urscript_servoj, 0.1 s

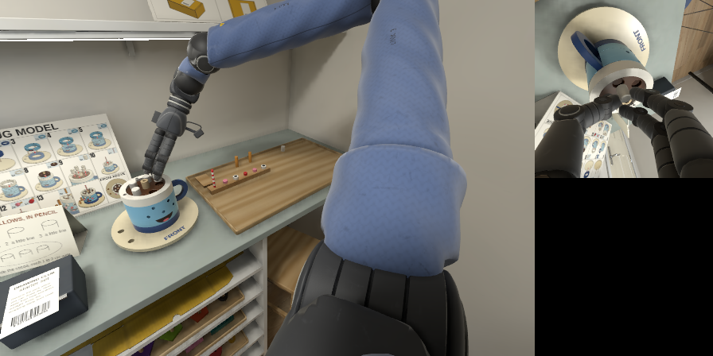R joints -9 125 5 115 -30 47 19, 648 -401 175, 12 57 -81, -68 64 35, 3, tips 0 -16 176, 15 18 178, -15 3 175. Torso joints 555. Base. Head -60 32. Camera 99 -85 493, 43 -73 -53, -86 -51 0
servoj([-0.1643, 2.1884, 0.0919, 2.0085, -0.5174, 0.8250, 0.3245])
rq_move(249)
set_thumb([0.000, -0.016, 0.176])
set_index([0.015, 0.018, 0.178])
set_middle([-0.015, 0.003, 0.175])
set_torso([0.555])
set_base([0.000, 0.000, 0.0000])
set_head([-1.0399, 0.5530])

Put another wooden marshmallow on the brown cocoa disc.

servoj([-0.1695, 2.1842, 0.0908, 2.0104, -0.5141, 0.8162, 0.3210])
rq_move(255)
set_thumb([0.000, -0.007, 0.172])
set_index([0.015, 0.004, 0.173])
set_middle([-0.015, 0.002, 0.174])
set_base([0.000, 0.000, -0.0001])
